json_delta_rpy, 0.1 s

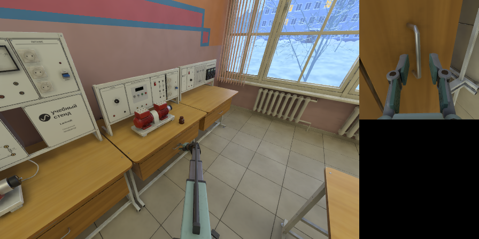R 695 -672 118, 87 0 -50, -50 0 -87, 33. Camera 14 102 1064, 56 -65 -52, -75 -66 0

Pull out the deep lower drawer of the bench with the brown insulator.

{"arm": {"position": {"x": 1.4, "y": 0.1, "z": -0.3}, "grip": 0.34}}
